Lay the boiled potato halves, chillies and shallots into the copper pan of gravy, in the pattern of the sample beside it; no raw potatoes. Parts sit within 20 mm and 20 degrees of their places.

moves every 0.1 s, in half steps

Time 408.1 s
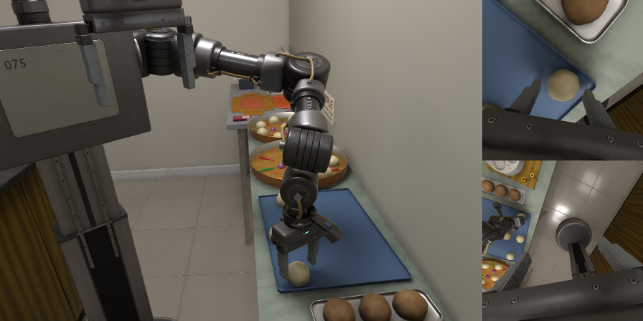C525 R467524362500600500419500441110e396448374 L523637393500600500413500450069e535541446

L500528500
L498516500
L498506500500500500497
hold
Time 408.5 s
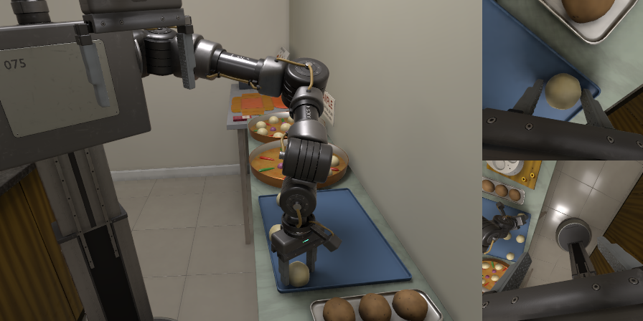C525 R467524362500600500419500441110e396448374 L523641393500600500413500450063e534543445

L500500500500500500497
hold
L500500500500500500497
hold
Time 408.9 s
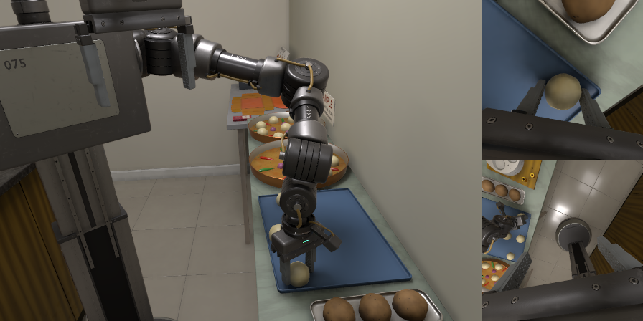C525 R467524362500600500419500441110e396448374 L523641393500600500413500450057e534543445

L500498500500500500497
hold
L500500500498500500497
hold
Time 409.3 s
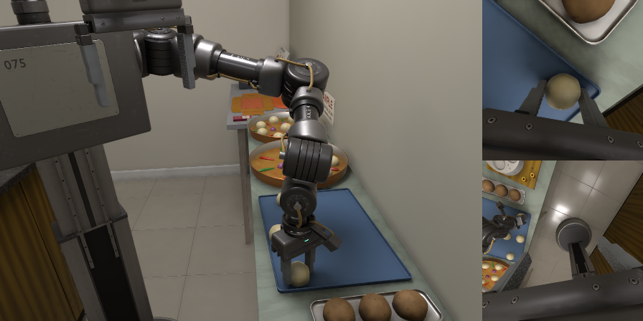C525 R467524362500600500419500441110e396448374 L523641393500600500413500450052e534543445

hold
L500486500
L500468506500500500497e508474504
L498438526500500500496
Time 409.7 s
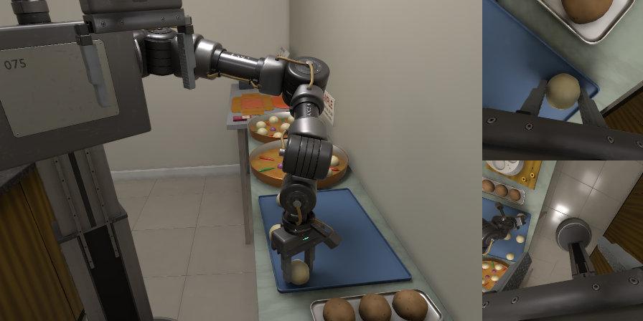C525 R467524362500600500419500441110e396448374 L523639393500600499413500450051e535541446

L496422558
L496424594500498500500
L496442626500496502500
L497468644502494502500
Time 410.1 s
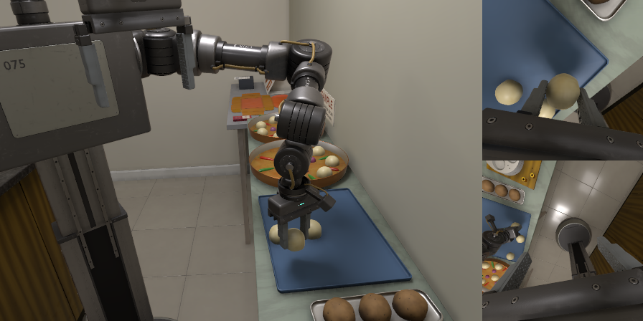C525 R467524361500600500419500441110e396448374 L523626405501600499414500450049e539533462

L496486652502492502500
L494496650502492500500e495486646
L492498650502492500500e483486645
L494498650500492500500e470480654
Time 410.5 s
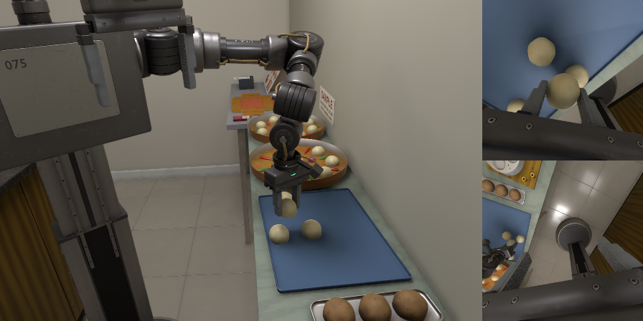C525 R467524362500600500419500441110e396448374 L522623433500600499416500446049e539530490

L494500650500492500500
L494500652500492502500
L494500652502492502500
L494500652502492500500
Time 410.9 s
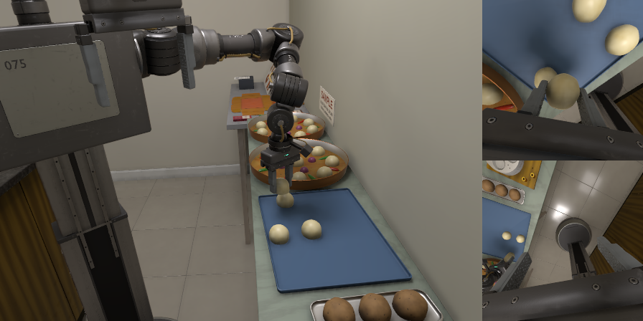C525 R467524362500600500419500441110e396448374 L521623462500600499419499441049e528527520

L495500648502492500500
L493504648502492500500
L493510648500494500500e397464606
L495524642500494500500e404472586
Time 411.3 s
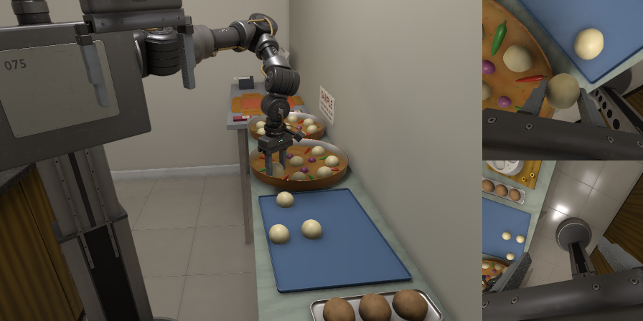C525 R467524362500600500419500441110e396448374 L520624490499600500422500437049e510519543

L496538628e424484561
L498554592e462500530
L501560552
L501556518
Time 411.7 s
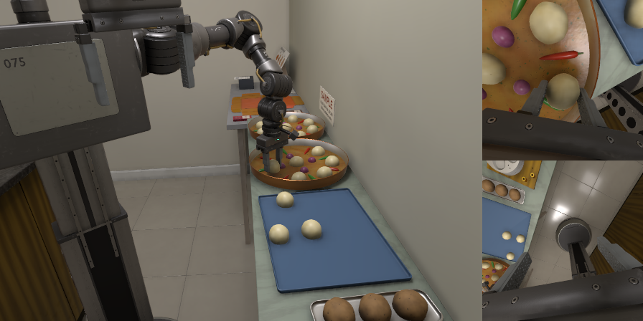C525 R467524362500600500419500441110e396447373 L519632512499600500423499436049e501518550

L500544504
L500528498
L498518500500500498515
L498508500
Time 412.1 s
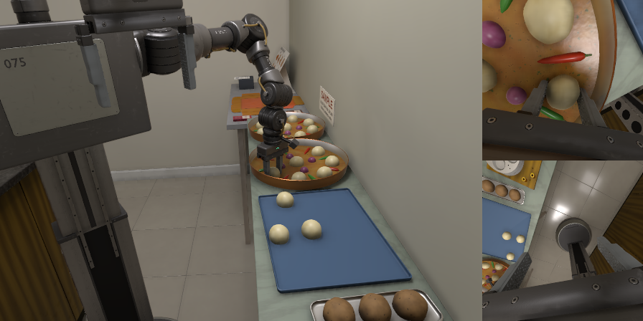C525 R467524361500600500419500441110e396447373 L520640514499600500423500436049e504521548

hold
hold
hold
L500500500
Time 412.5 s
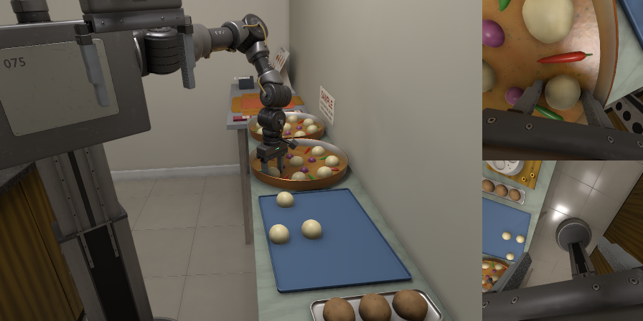C525 R467524362500600500419500441110e396447373 L519641514500600500423500436064e505521548

hold
hold
L498486500
L500470500
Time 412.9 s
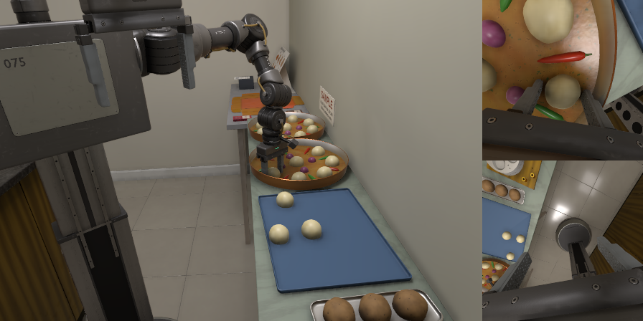C525 R467524362500600500419500441110e396447373 L519639514500600500423500436064e504521548

L500450498
L499438492500502500504
L496438466500514500500e485486509
L496448434500530500500
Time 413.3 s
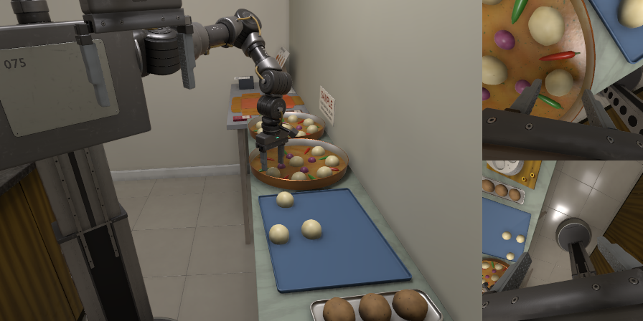C525 R467524362500600500419500441110e396447374 L519630512500600500422500438068e500517551

L496464400500554502500
L498476376500572502500
L497488364500588500500
L495496363500596500500
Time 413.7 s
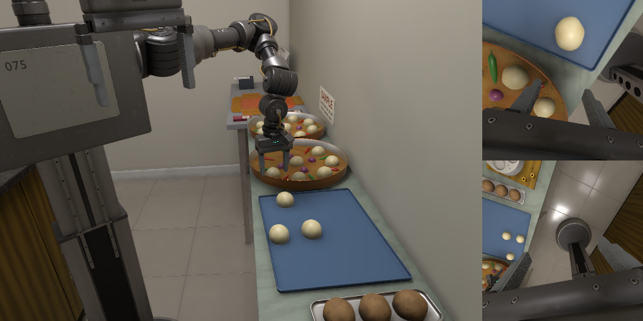C525 R467524362500600500419500441110e396448374 L519624487500600500401500484068e513520540

L492502367500598500500
L492506369500600500500
L492508371500600500500e579534367
L494508369500600500500e569528362
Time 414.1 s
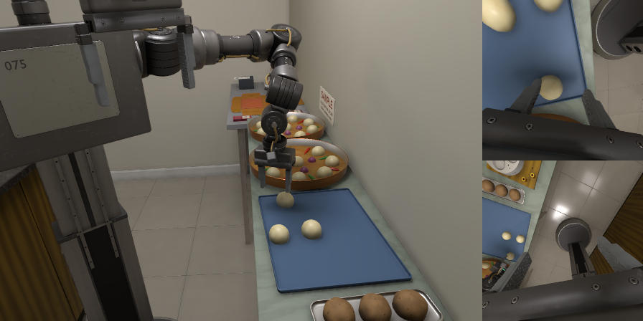C525 R467524362500600500419500441110e396448374 L517625463499600500412499548068e529528518

L496508368500596500500e557522355
L495510365500590500500
L494508373500576500500
L493506389500560500500
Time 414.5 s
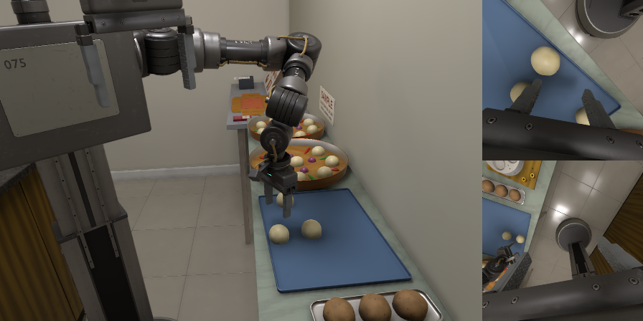C525 R467524361500600500419500441110e396447374 L516627438500600501452499588068e538532490

L495502420500540500500
L497502448498522498500
L500500476498510498500
L499500492
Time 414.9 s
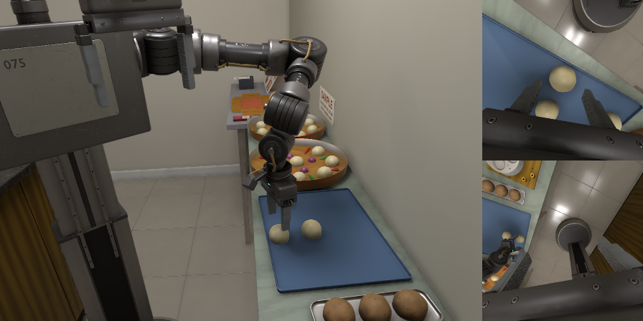C525 R467524361500600500419500441110e396447374 L516627428500600500466500594068e540534478

hold
hold
hold
L500510500
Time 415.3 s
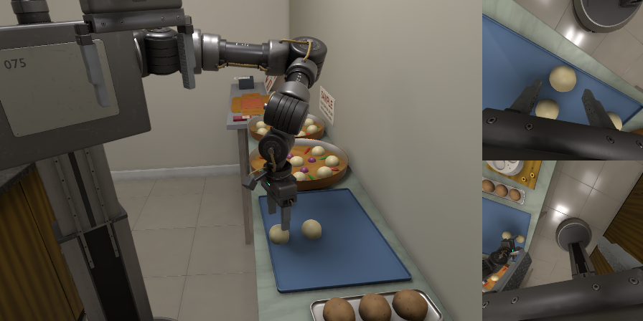C525 R467524362500600500419500441110e396447374 L516627428500600500466500594068e540534478

L500524500
L500542500
L500554502
L500552500
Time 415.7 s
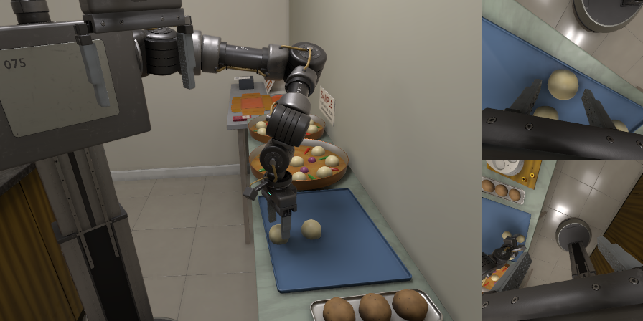C525 R467524362500600500419500441110e396447374 L516634428500600500466500594068e539538477

L500540500500500502497
L500526500500500500496
L500516500
L498506500500500500497
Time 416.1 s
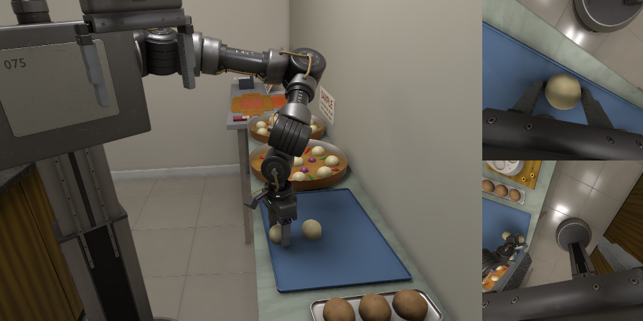C525 R467524362500600500419500441110e396447374 L516641428500600501465500594061e538541476

hold
L500500500500500500497
hold
L500500500500500500497
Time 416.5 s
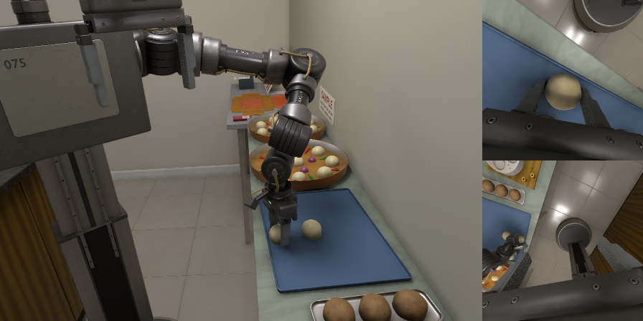C525 R467524362500600500419500441110e396447374 L516641428500600501465499594055e538542476

hold
L498498500500500500497
hold
L500500500500500500497
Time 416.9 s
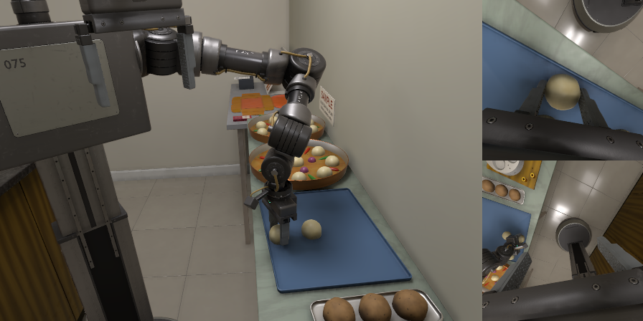C525 R467524362500600500419500441110e396447374 L516641428500600501465499594051e538542476

L500500500
L500498500
L500484500e504484500
L500466504
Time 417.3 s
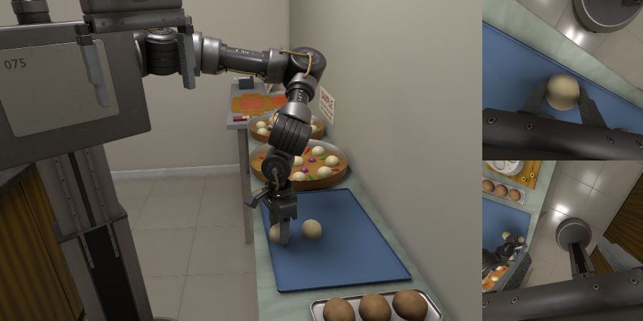C525 R467524362500600500419500441110e396448374 L516639428500600500465499594050e539541476

L498440526498498500500
L496424558500496500500
L496428596500490500500
L494444624500482500500
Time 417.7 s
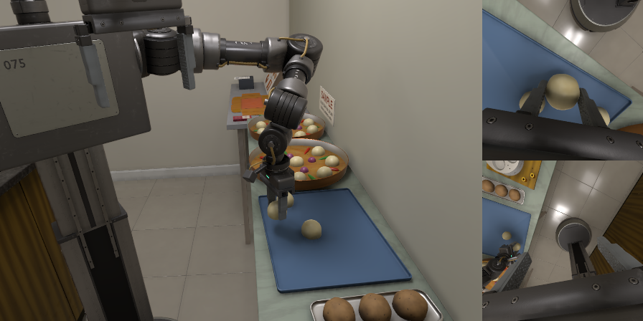C525 R467524361500600500419500441110e396448374 L516626441500600500461500592050e539533488

L495468642500476500500
L495484648500472500500
L492496650500468500500
L492498650500466500500
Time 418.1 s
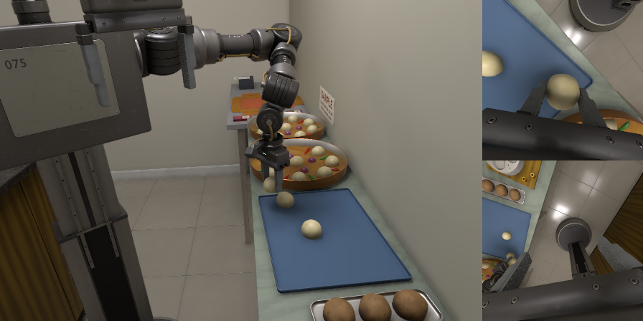C525 R467524362500600500419500441110e396448374 L515623469500600499444501583050e529527518

L492498650502464500500e401458646
L493498648502464500500e389460633
L493500648500464500500
L494500650500464500500
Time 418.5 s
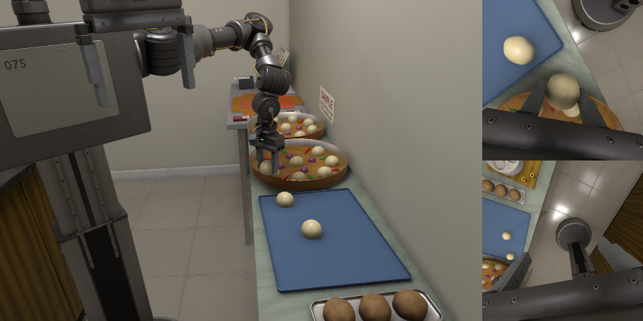C525 R467524362500600500419500441110e396448374 L514623493500600500429500570050e509519544

L494502650500468500500
L495508646500470500500e385470569
L495524644500474500500e396486556
L495540634500480498500e419504539
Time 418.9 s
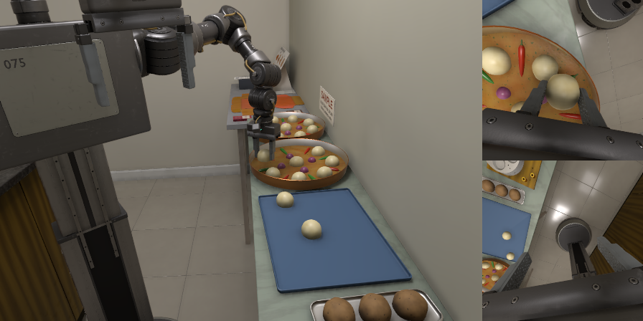C525 R467524362500600500419500441110e396447374 L513626525500600499415500553050e487513558

L495556608500488498500e450522523
L497562574
L500556536
L501544514502500500500
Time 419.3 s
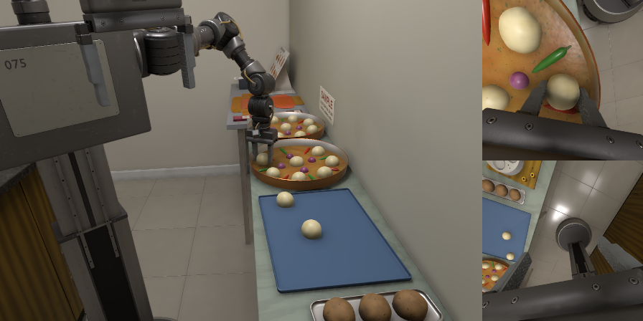C525 R467524362500600500419500441110e396448374 L512636538500600499413501549050e481518561

L500528502
L498516500502500500513
L498508500500500500500
hold
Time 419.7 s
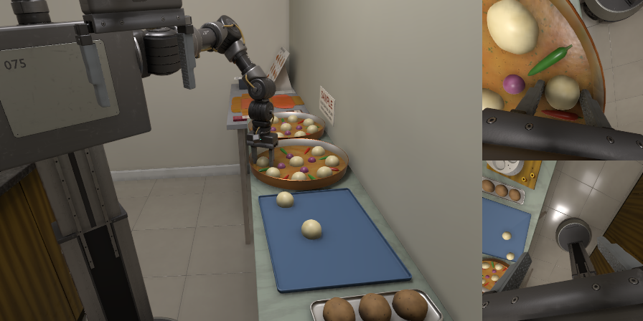C525 R467524362500600500419500441110e396448374 L512641538500600500413500549063e482521561

hold
hold
hold
L500486500
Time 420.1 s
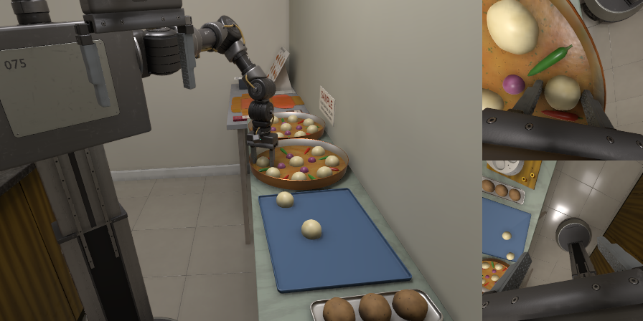C525 R467524362500600500419500441110e396448374 L512641538500600499413500549063e482521561

L500470498
L501448486
L504434468500500500507
L512434431500498500500e517470491
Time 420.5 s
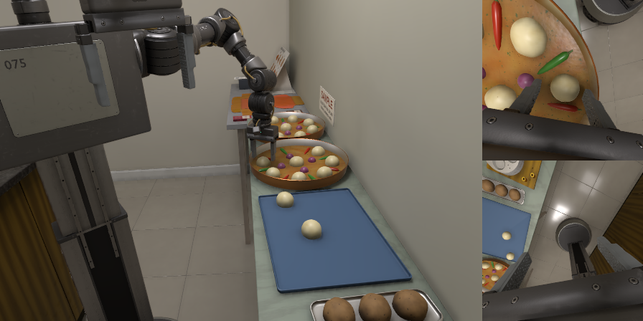C525 R467524362500600500419500441110e396448374 L513631534500600499413501549070e481515561

L520444399500494500500e541488481
L526462373500492500500e574506465
L527480365502490500500e599520448
L529496360500488502500e610530435
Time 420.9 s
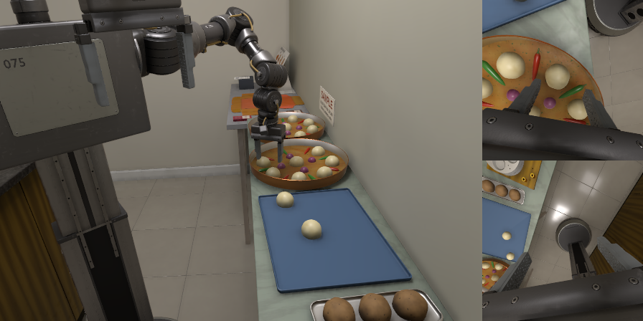C525 R467524362500600500419500441110e396447374 L517624511501600500410500544070e493515555

L529506362500488500500
L527512365500488500500
L525512363500488500500
L522512375500490500500
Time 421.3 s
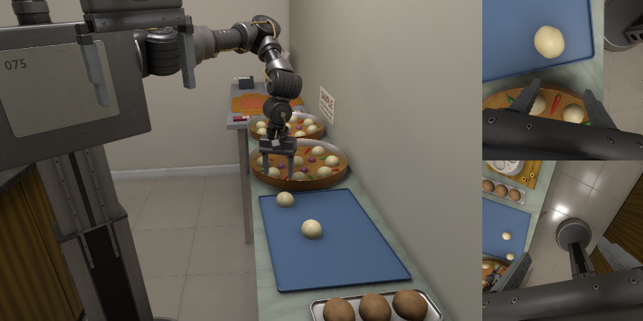C525 R467524362500600500419500441110e396448374 L523626485500600500407500537070e515522538

L519510389500492500500
L515506421
L509502448
L504500476500498500500
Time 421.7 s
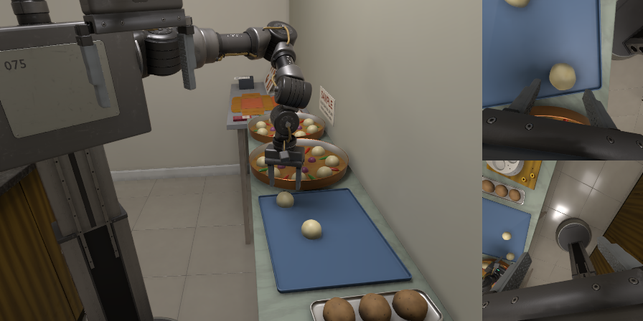C525 R467524361500600500419500441110e396448374 L525627471500600500406500535070e526526523

hold
hold
hold
hold
hold
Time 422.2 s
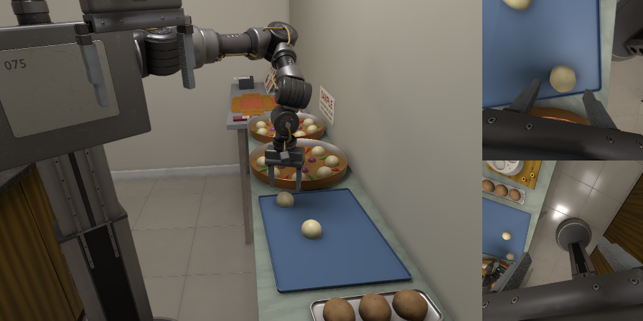C525 R467524362500600500419500441110e396448374 L525627470500600500406500534070e527526522

L500510502
L500524502
L500542502
L500552502
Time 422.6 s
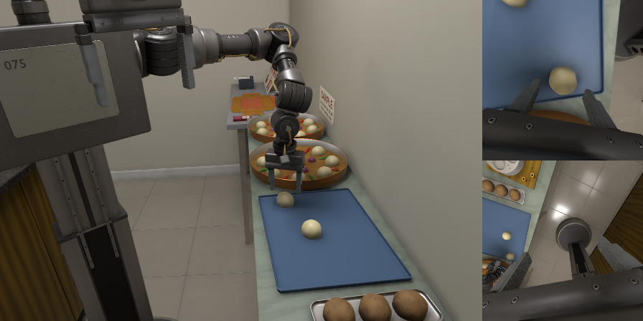C525 R467524362500600500419500441110e396448374 L525631471500600500406500534070e528528521

L500550500
L500540498498500500497
L498526500498500500496
L498516502
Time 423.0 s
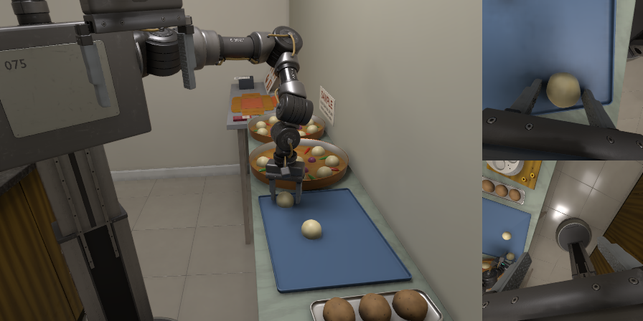C525 R467524361500600500419500441110e396448374 L525640471500600500406500534066e529530518

L498506500500500500497
hold
L500500498500500500497
hold
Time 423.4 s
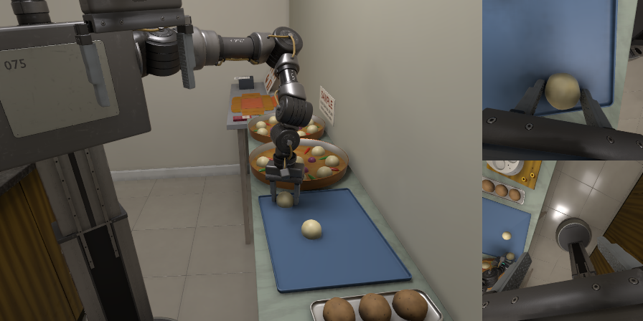C525 R467524362500600500419500441110e396448374 L525641471500600500406500534060e529531517

L500500500500500500497
hold
L500498500500500500497
L500498500
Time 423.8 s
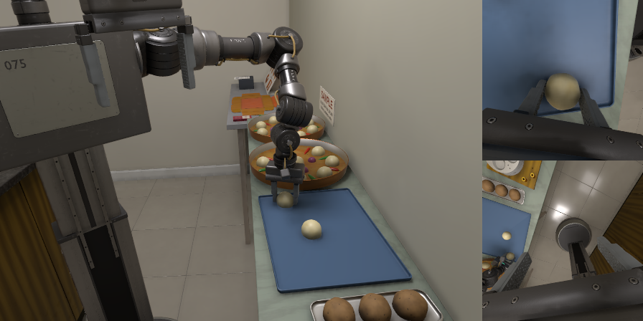C525 R467524362500600500419500441110e396448374 L525641471500600500406500534054e529531517

L500500500500500500497
hold
L498498500
L498486500
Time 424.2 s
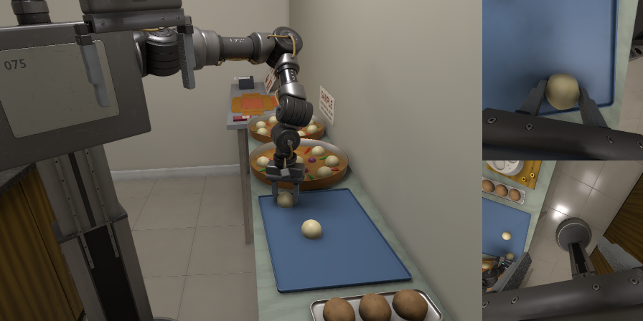C525 R467524362500600500419500441110e396448374 L525641471500600500406500534052e529531517

L500470504500500500497
L501444522500500500496
L497428548
L497428584
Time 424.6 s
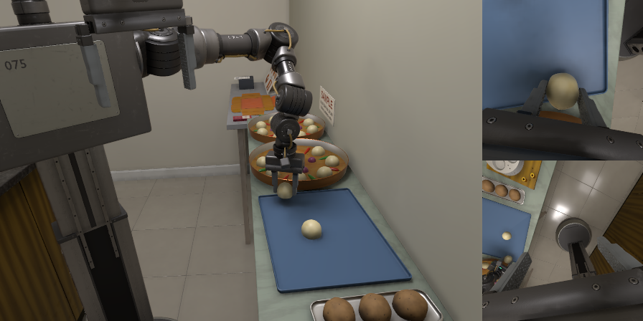C525 R467524361500600500419500441110e396448374 L525632474500600500406500534049e525526525

Re500498500 L495442616e411462615
L495464636e397464614
L493482640e393472601
L497492644e399470582
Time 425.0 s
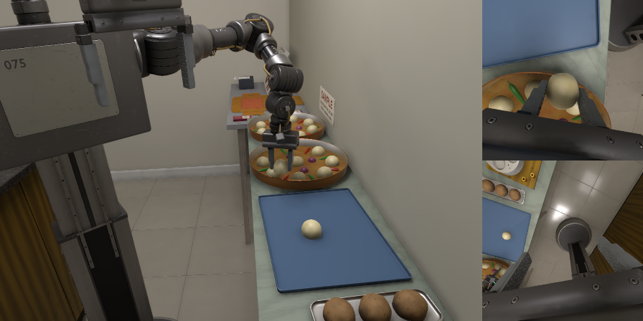C525 R467524362500600500419500441110e396448374 L525623498500600500406500534049e507519545

L497496642e401470570
L497498642e408474556
L495500642e415476547
L495506642e428482535
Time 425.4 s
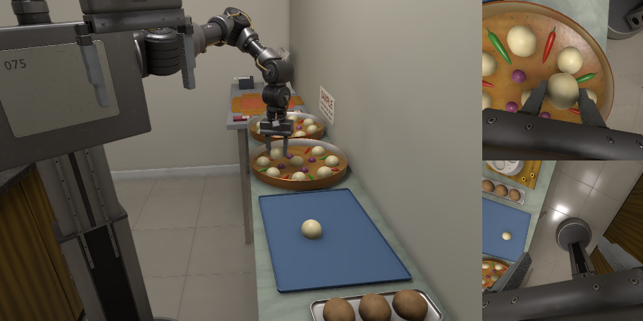C525 R467524362500600500419500441110e396448374 L524623525500600500406500534049e490514557

L497512642e442488526
L497528636e461502518
L498544622e479518511
L498556594
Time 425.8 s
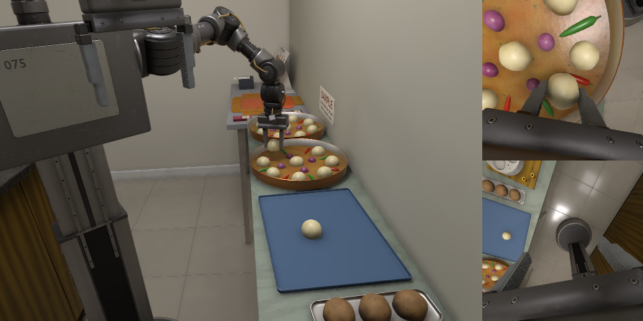C525 R467524362500600500419500441110e396448374 L523628551500600499406500534049e481514561

L498560562
L500552530
L499540512
L500524500
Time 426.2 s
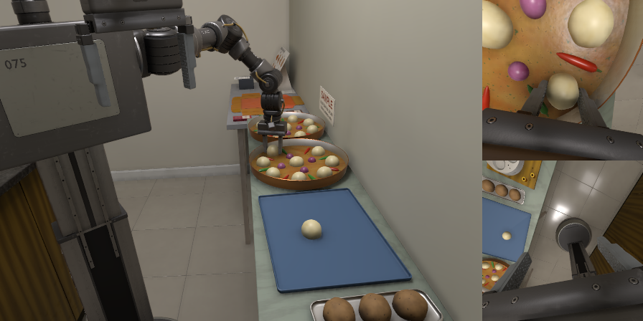C525 R467524362500600500419500441110e396448374 L523638560500600500406500534049e483521560

L498516498502500500516
hold
hold
L500500500
